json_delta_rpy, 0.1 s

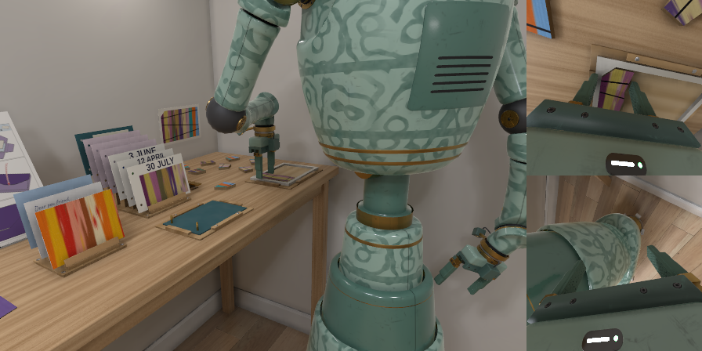R -11 -253 568, 38 31 -87, -15 -91 -39, 110. L 407 147 829, 0 0 -100, 59 -81 0, 57. Base. Camera -632 523 1139, 91 -32 -28, -34 -94 -2

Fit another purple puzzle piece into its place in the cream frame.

{"left": {"position": {"x": -0.2, "y": 0.0, "z": 6.6}, "rotation": {"roll": 0.1, "pitch": -0.7, "yaw": 0.0}}}
